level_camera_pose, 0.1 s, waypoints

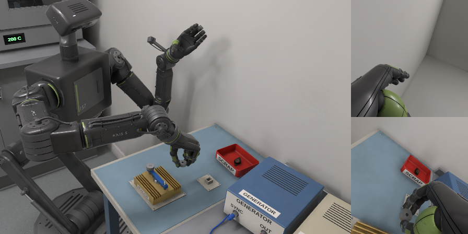R 57 669 820, 0 100 0, 86 0 50, 17, tips 15 32 124, 23 65 125, 5 62 124, -10 41 57, -22 41 52. L 52 363 1109, 3 -33 -94, -67 70 -26, 96, tips 15 12 123, 21 -106 124, 4 -106 125, -13 -107 122, -28 -104 102. Base. Camera 756, 3 52 85, 100 -5 0
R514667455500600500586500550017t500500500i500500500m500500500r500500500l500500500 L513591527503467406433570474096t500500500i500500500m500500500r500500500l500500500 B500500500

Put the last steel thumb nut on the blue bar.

R509662447500600500549500587002t503525491i498487496m500489495r500502499l501500500
